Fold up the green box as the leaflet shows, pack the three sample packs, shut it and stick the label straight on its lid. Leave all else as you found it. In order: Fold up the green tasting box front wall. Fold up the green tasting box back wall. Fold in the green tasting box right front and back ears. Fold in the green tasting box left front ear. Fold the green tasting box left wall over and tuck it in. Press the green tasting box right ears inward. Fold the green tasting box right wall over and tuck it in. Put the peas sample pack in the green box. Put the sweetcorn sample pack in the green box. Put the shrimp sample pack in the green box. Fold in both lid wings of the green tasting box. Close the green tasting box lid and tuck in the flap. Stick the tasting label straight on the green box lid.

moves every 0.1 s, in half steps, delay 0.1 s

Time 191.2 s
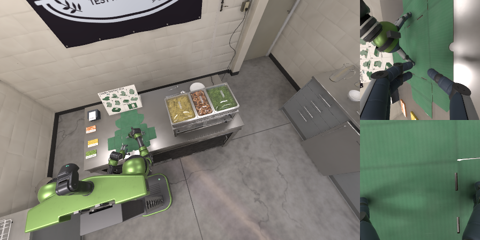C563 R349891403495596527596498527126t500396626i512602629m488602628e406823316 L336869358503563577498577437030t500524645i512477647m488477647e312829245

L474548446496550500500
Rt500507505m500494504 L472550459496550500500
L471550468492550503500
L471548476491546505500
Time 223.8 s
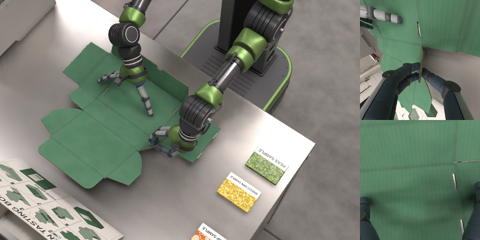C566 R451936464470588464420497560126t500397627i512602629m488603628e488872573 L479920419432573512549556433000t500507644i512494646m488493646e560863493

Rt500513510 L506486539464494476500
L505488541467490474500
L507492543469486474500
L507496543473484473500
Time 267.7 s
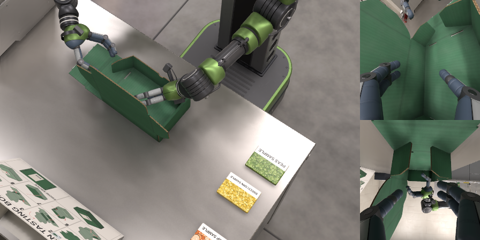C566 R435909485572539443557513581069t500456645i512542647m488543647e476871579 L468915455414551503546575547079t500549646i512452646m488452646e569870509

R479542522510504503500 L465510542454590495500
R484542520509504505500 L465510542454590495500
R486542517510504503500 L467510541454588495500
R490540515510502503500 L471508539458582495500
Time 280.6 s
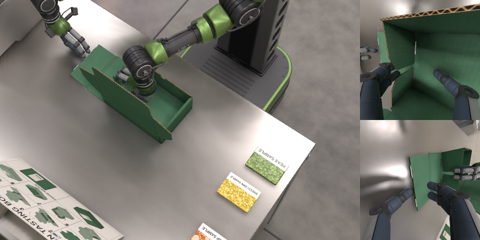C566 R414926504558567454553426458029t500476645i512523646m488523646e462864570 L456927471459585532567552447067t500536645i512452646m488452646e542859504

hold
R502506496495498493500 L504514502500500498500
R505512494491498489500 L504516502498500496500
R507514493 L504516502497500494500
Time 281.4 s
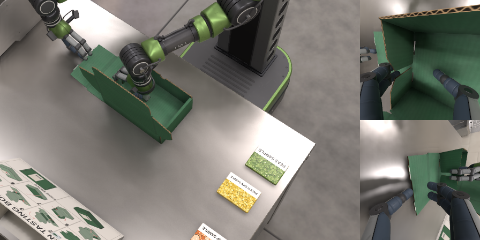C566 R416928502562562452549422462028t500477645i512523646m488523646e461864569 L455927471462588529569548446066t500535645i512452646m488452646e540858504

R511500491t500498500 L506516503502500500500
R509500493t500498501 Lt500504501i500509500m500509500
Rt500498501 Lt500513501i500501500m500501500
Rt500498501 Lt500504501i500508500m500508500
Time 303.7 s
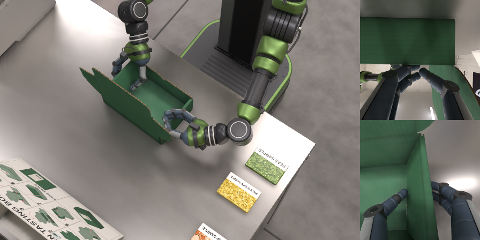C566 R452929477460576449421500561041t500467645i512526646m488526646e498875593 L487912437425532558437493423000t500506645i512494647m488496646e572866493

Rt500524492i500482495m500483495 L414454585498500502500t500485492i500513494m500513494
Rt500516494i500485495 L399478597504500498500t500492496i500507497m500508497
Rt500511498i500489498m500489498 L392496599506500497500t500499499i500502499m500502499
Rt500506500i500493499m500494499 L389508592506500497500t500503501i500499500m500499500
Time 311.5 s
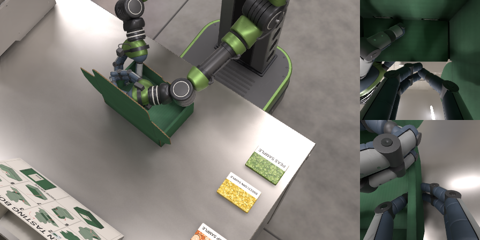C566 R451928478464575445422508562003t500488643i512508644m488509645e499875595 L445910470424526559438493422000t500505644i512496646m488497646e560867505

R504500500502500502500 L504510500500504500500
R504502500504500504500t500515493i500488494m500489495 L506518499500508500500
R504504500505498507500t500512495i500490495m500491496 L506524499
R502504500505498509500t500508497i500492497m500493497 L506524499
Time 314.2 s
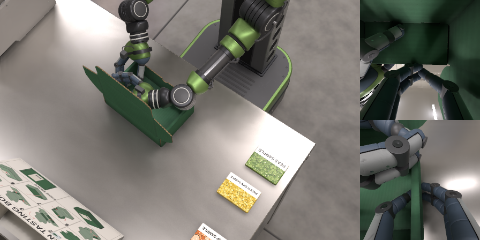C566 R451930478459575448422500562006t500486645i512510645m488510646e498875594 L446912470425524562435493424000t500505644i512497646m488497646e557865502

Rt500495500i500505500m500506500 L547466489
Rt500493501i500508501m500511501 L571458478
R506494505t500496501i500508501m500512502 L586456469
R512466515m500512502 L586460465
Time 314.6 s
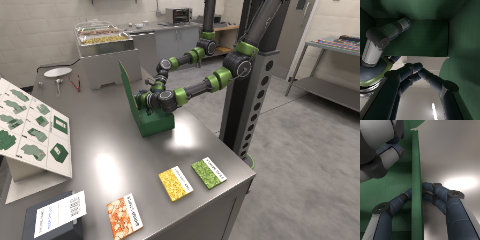C537 R449629458442576470455500589016t500481645i512515645m488514645e541573544 L446606449458524588409493459000t500505644i512496646m488497646e563567436

R533436516t500499500m500507501 L556462435
R546412523m500501500 L549462439
R548410524m500497500 L547464444
R535434518 L534474461
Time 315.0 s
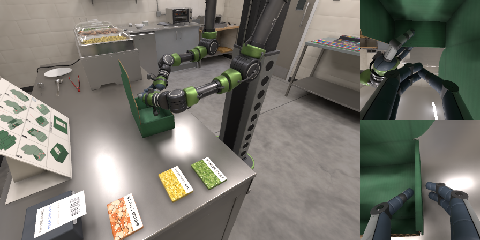C537 R454621460442576470455500589026t500478645i512520646m488524647e545573548 L456600437458524588409493458000t500505644i512496646m488497646e570569435

R520464510 L519486481
hold
hold
L500500500
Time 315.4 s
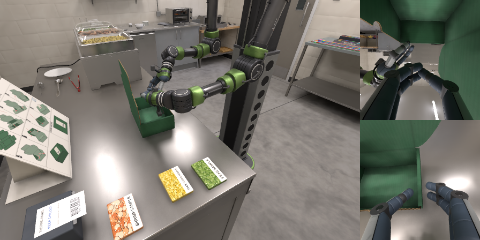C537 R458612463441575470455500589025t500478645i512520646m488521647e549573551 L460596433458524588409493459000t500505644i512496646m488497646e572570435

R501500502
hold
hold
L503498503
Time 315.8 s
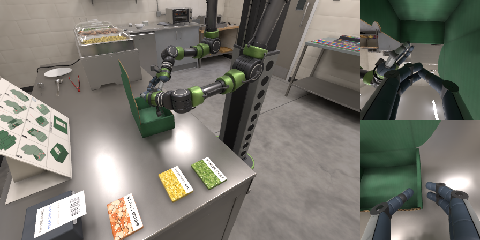C537 R458612463442576470455500589025t500478645i512520646m488521647e549573551 L460596432458524588409493459000t500505644i512496646m488497646e572570434

hold
hold
hold
R499482515 L531508460477516506500i500501500
R494464532499498498500 L561518417452530514500t500515506i500485505m500485505
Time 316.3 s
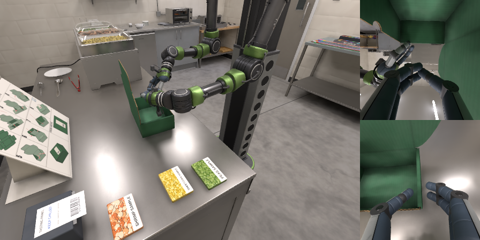C537 R458613463442576470455500589025t500478645i512520646m488521647e549573551 L460596433458524588409493459000t500505644i512496646m488497646e572570435

R489456544 L585524381434542518500t500539508i500453507m500455507
R487458549501498496500 L593528374430546519500t500561503i500438502m500440503
R486464553503498497500 L594526372429548520500t500552498i500444496m500451498
R485468556503498497500 L594528372429550520500t500538493i500465493m500464493
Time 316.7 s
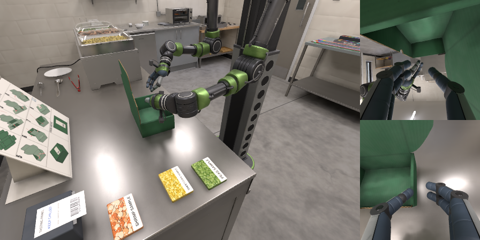C537 R456607469443576470454501589025t500478645i512520646m488521647e550572551 L472601417472548583405476482058t500537653i512461654m488462654e570568428

R484470558503498497500 L595528374428550518500
R482470559 L595528374430550517500
R482472559503498497500 L595528374430550517500i500498499m500495498
R482472559503498497500 L595528374430552517500m500498499
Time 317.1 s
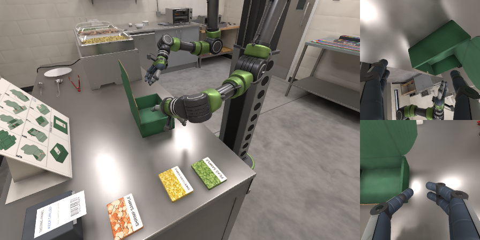C537 R453601478445578470453501588025t500478645i512520646m488521647e552572550 L488606395486576563408466521126t500574646i512427647m488428648e570566420

R484474558503498497500 L596530375430552517500
R484474558503498497500 L596530375430550517500
R484474558 L596530375430550517500
R482474559503498497500 L596528377432550516500
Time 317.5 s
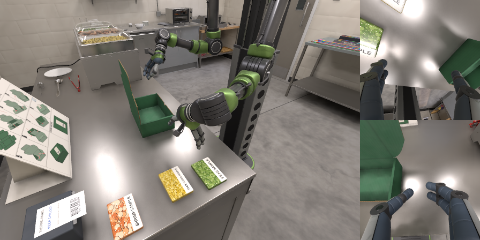C537 R450597487447579470452500587025t500478645i512520646m488521647e551573548 L504612372491595531423473559126t500575646i512426647m488426647e572565416

R484474558 L594528382435548513500
R484476554501500497500 L585526394441544511500
R489484537501500497500 L558518428458532508500
L532508462
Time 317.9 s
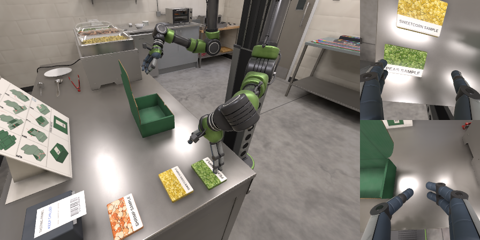C537 R447593497448580471451500587025t500478645i512520646m488521647e548573546 L519617351486599497445495583126t500575646i512426647m488426647e577566415

L511500488490506501500
hold
hold
hold
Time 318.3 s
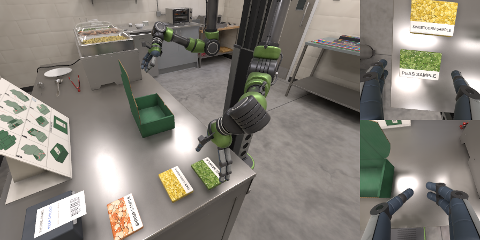C537 R446592499449581471451500587025t500478645i512520646m488521647e547573545 L523618346483598488451502587126t500575646i512426647m488426647e579566415

hold
hold
L499500503
hold
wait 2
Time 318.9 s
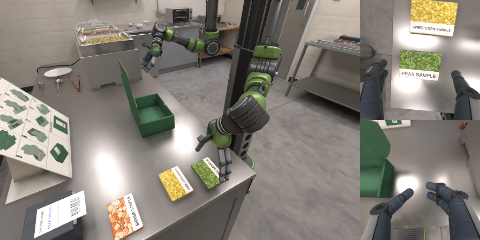C537 R446592499449581471451500587025t500478645i512520646m488521647e547573545 L523619346483598488451503587126t500575646i512426647m488426647e579566415

L499522503
L497546503
L497566503
L497566503
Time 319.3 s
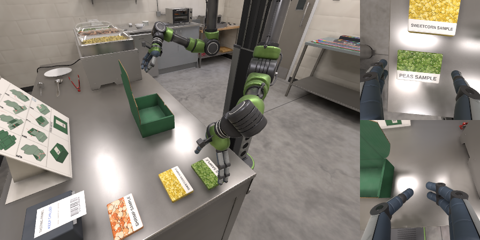C537 R446592499449581471451500587025t500478645i512520646m488521647e547573545 L522623346483598488451503587126t500575646i512426647m488426647e579566415

L499548503
hold
hold
hold
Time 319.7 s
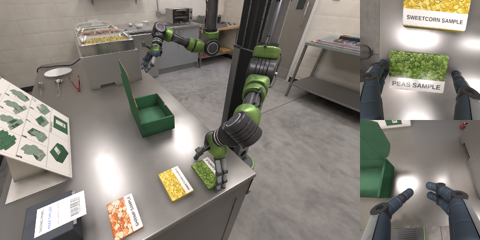C537 R446592499449581471451500587025t500478645i512520646m488521647e547573545 L522631347483598488451503587126t500575646i512426647m488426647e578566415

hold
L501500502500500500500t500492500i500508500m500508500
Lt500488500i500512500m500512500
Lt500488500
Lt500488500i500495499m500512500
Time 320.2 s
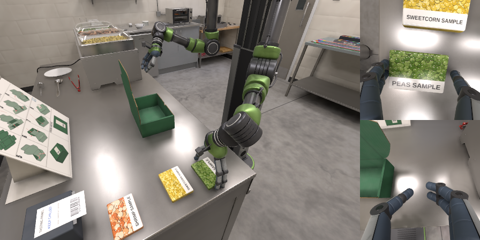C537 R446592499449581471451500587025t500478645i512520646m488521647e547573545 L522631347483598488451502587121t500570646i512433647m488431647e578566415

Lt500496500m500513500
Lt500498501i500501500m500502501
L503500501t500494502i500509501m500504502
Lt500489503i500513502m500506503
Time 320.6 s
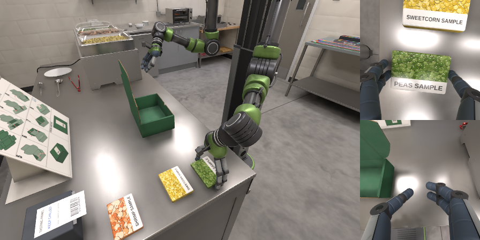C537 R446592499449581471451500587025t500478645i512520646m488521647e547573545 L522631347483598488451502587115t500565645i512430647m488436645e578566415

Lt500487502i500510501m500509502
Lm500510502
hold
hold
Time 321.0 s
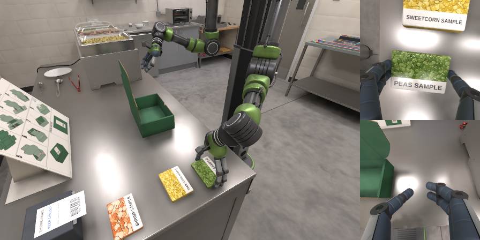C537 R446592499449581471451500587025t500478645i512520646m488521647e547573545 L522631347483598488451502587111t500564645i512436647m488436647e578566415

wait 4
L503490501
L503472501
L482454521501500502500
L447446556
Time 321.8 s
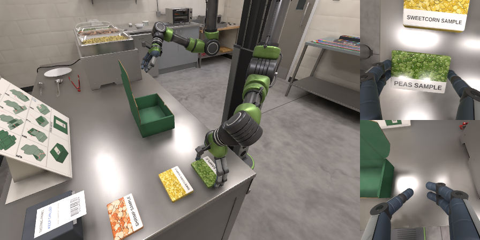C537 R446592499449581471451500587025t500478645i512520646m488521647e547573545 L522629347483598488451502587111t500563645i512436647m488436647e578566415

L418444590503502503500
L402444611506502504500
R501500504 L396444617
L396446617506500504500
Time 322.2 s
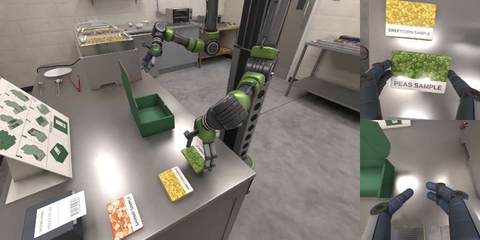C537 R446592499449581471451500587025t500478645i512520646m488521647e547573545 L510620358482598489452501588110t500563645i512436647m488436647e577568421

L396448617
L398452618506502504500
L397456621
L398462623
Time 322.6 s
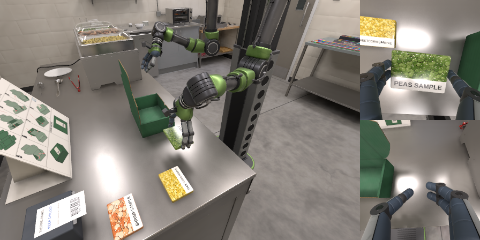C537 R446592499449581471451500587025t500478645i512520646m488521647e547573545 L492612378481598492452498588110t500563645i512436647m488436647e573568427

L399470626500502500500
L403478632499504498500
L411486637497506497500
L420494640495506497500
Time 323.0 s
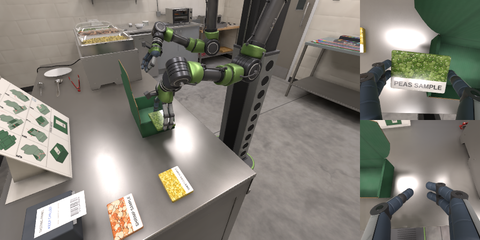C537 R446592499449581471451500587025t500478645i512520646m488521647e547573545 L475607399481598492453498588110t500563645i512436647m488436647e567568431

L431502641495506497500
L441504638496506499500
L457520611496506499500
L476546567i500509502
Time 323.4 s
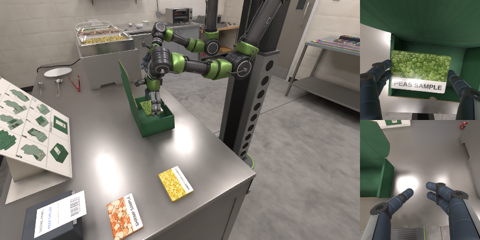C537 R446592499449581471451500587025t500478645i512520646m488521647e547573545 L462607422483598490456501590110t500563645i512436647m488436647e561566437

L491568528
L498580507
L502584499
L501584497
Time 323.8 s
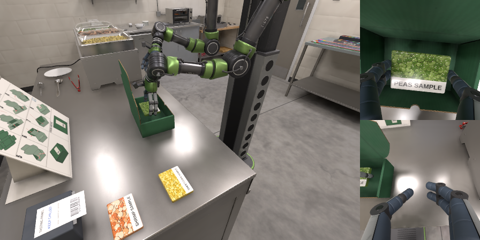C537 R446592499449581471451500587025t500478645i512520646m488521647e547573545 L458617431483598489458503591110t500563645i512436647m488436647e559566440

L504570499
L502542499
hold
hold
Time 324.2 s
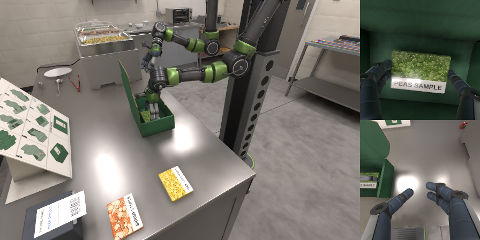C537 R446592499449581471451500587025t500478645i512520646m488521647e547573545 L458629430483598489458503591110t500563645i512436647m488436647e559566440

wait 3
L504498499
hold
hold
L502496499
hold
hold
L502498499t500495501i500505501m500504501
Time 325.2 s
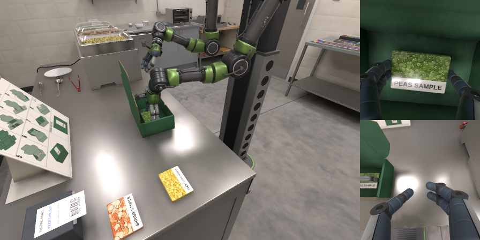C537 R446592499449581471451500587025t500478645i512520646m488521647e547573545 L458630430483598489458502591110t500563645i512436647m488436647e559566440

Lt500500501i500500501m500500501
Lt500502500i500498500m500498500
Lt500503500i500497500m500497500
Lt500503500i500496500m500496500
Lt500509500i500492500m500493500
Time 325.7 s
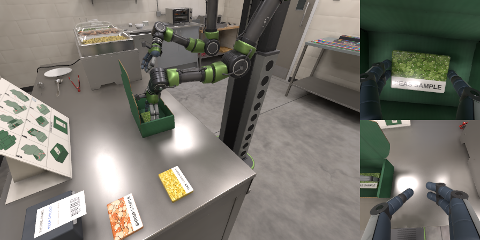C537 R446592499449581471451500587025t500478645i512520646m488521647e547573545 L458629430483598489458502591115t500566645i512434647m488434647e559566440

Lm500494500
Lt500507500
hold
Lt500501500
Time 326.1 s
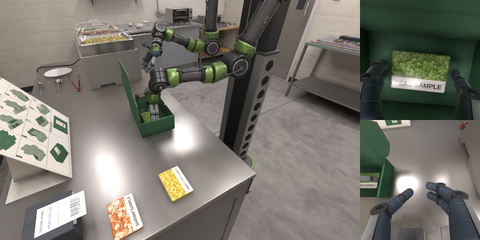C537 R446592499449581471451500587025t500478645i512520646m488521647e547573545 L458629430483598489458502591126t500575645i512426647m488426647e559566440

L504486501
L505462503
L507442502
L508430504
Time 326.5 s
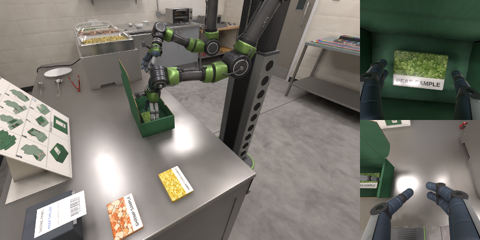C537 R446592499449581471451500587025t500478645i512520646m488521647e547573545 L458626430482598489458502591126t500575645i512426647m488426647e560566440

L511424494
L515420476497500499500
L524424452495500497500
L531434435495500497500
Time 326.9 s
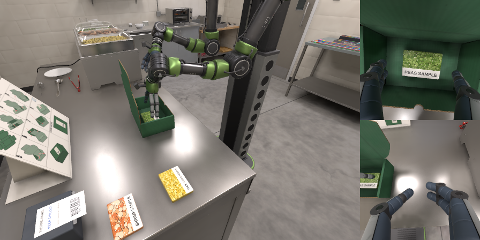C537 R446592499449581471451500587025t500478645i512520646m488521647e547573545 L459615429482598489458503591126t500575645i512426647m488426647e561567440

L540450417
L545466401497498499500
L552480384500498500500
L555490368501498502500
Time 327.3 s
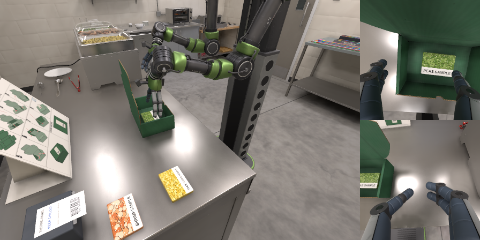C537 R446592499449581471451500587025t500478645i512520646m488521647e547573545 L466605414483598487457505590126t500575645i512426647m488426647e562567436

L556500357503498501500
L554508351503496501500
L551518350503496501500
L549524349503496501500
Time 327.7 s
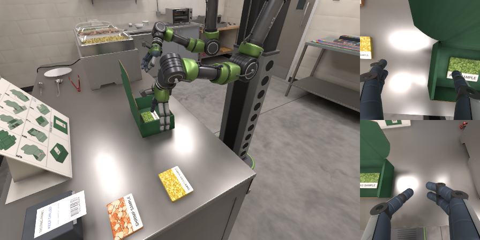C537 R446592499449581471451500587025t500478645i512520646m488521647e547573545 L475606390482598488456503590126t500575645i512426647m488426647e564566429

L549528351
L549532351500496500500
L548536353499496498500
L549536355499496498500
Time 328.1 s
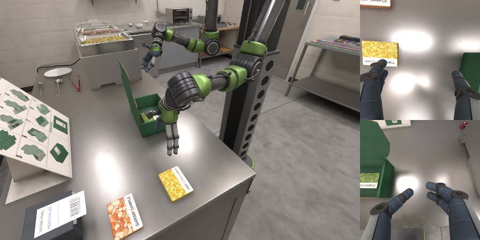C537 R446592499449581471451500587025t500478645i512520646m488521647e547573545 L483611364482598489454501589126t500575645i512426647m488426647e563562417

L547534362
L546532373498496501500
L537524401
L523512444
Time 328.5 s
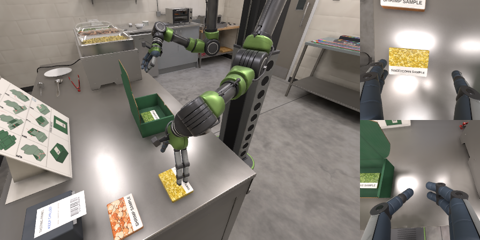C537 R446592499449581471451500587025t500478645i512520646m488521647e547573545 L491617341483598489452501588126t500575645i512426647m488426647e560554403

L511502477
hold
hold
hold
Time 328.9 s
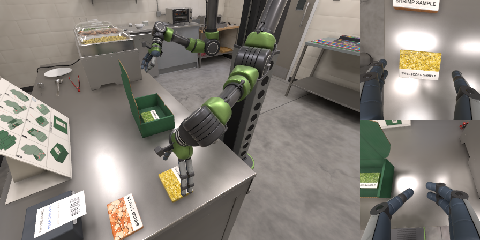C537 R446592499449581471451500587025t500478645i512520646m488521647e547573545 L493618336483598488452502588126t500575645i512426647m488426647e560551397

hold
hold
L501500504
L499500504
L499498504
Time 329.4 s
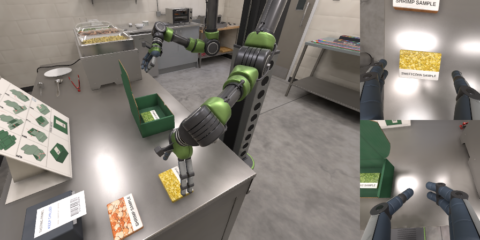C537 R446592499449581471451500587025t500478645i512520646m488521647e547573545 L493618336483598488452502588126t500575645i512426647m488426647e560551398

hold
hold
hold
L501522502
L499544503
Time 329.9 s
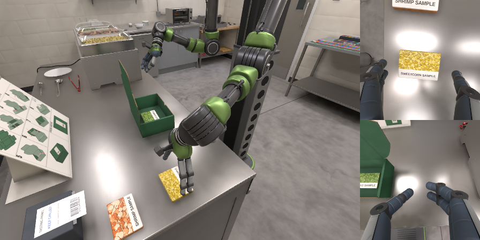C537 R446592499449581471451500587025t500478645i512520646m488521647e547573545 L492619336483598488452502588126t500575645i512426647m488426647e560551398

L496562501
L496562501
L499546503
hold
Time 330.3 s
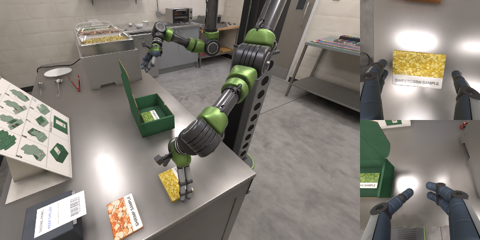C537 R446592499449581471451500587025t500478645i512520646m488521647e547573545 L492629336483598489452502588126t500575645i512426647m488426647e558548395

hold
hold
hold
hold
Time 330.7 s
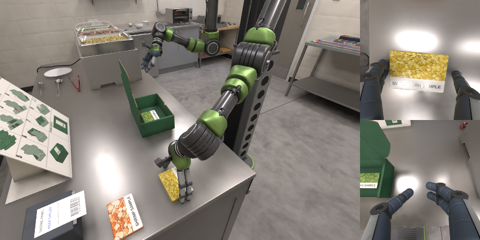C537 R446592499449581471451500587025t500478645i512520646m488521647e547573545 L492631336483598488452502588126t500575645i512426647m488426647e557547394

hold
Lt500495500i500504500m500504500
L503498501t500488500i500512500m500512500
Lt500488500m500512500
Lt500489500i500510500m500511500
Li500502500m500512500
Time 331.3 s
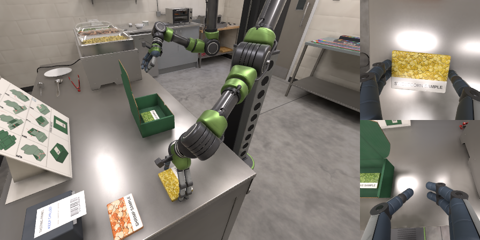C537 R446592499449581471451500587025t500478645i512520646m488521647e547573545 L492631336483598488452502588113t500565645i512436647m488436646e557547394

Lt500497501m500502501
Lt500493502i500505501m500505502
Lt500488503i500508502m500507503
hold
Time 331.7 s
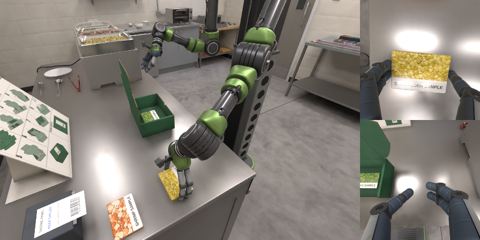C537 R446592499449581471451500587025t500478645i512520646m488521647e547573545 L492631336483598488452502588112t500564645i512436647m488436646e557547394

Li500510502m500510502
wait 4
L501496504
L501480504
L499460511
L484446547501500502500
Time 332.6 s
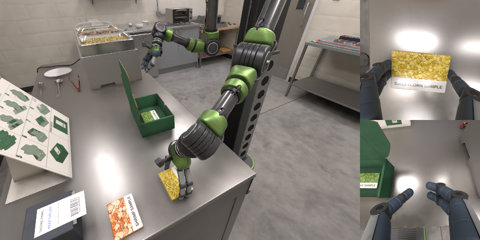C537 R446592499449581471451500587025t500478645i512520646m488521647e547573545 L492630336483598488452502588111t500564646i512436647m488436647e557547394

L469444590503502501500
L459444625505502503500
L456444639505502503500
L457446643504502505500
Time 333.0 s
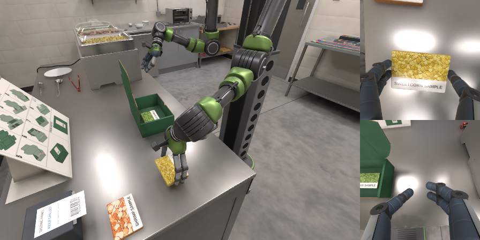C537 R446592499449581471451500587025t500478645i512520646m488521647e548573545 L487621347482598489452501588111t500564646i512436647m488436647e560555405

L457448643504504505500
L457450643
L457452643
L455458644501502502500
